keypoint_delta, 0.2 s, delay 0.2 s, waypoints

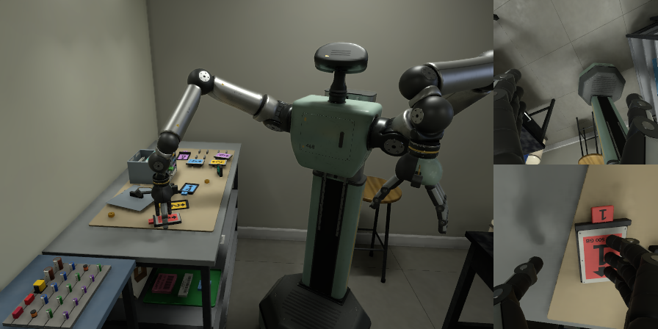R -303 671 1064, -1 100 3, -30 -3 95, 79, tips 0 -52 145, 23 45 147, 0 44 147, -23 45 148. L 387 389 658, 0 100 0, -83 0 55, 126, tips 0 76 145, 23 -74 147, 0 -74 147, -23 -74 147. Base. Camera 718, 1 39 92, 100 -2 0

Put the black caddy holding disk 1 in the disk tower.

R466489522503499491498503499t500500500i500504499m500505499r500505499 L502498502499500498500500499 B500500500
